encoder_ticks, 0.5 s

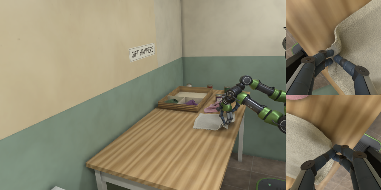R joints -11 -12 130 15 -76 161, 431 -123 847, 7 4 -100, -85 -52 -8, 0, tips 0 -4 145, 12 8 147, -12 2 145. L joints -21 -4 120 9 -80 166, 448 66 824, -3 3 -100, 81 -59 -4, 0, tips 0 9 145, 12 -6 147, -12 -8 147. Torso joints 568. Base. Camera 225 1556 1500, 47 -83 -29, -88 -47 -8
1927,1913,3530,2219,1184,3877,0,0,-4,145,12,8,147,-12,2,145,1813,2008,3410,2152,1143,3936,0,0,9,145,12,-6,147,-12,-8,147,568,0,0,2048

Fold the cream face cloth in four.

1927,1912,3530,2219,1184,3877,0,0,12,137,12,-6,141,-12,-8,141,1837,2015,3443,2187,1124,3898,0,0,-7,137,12,7,141,-12,5,140,568,0,0,2048
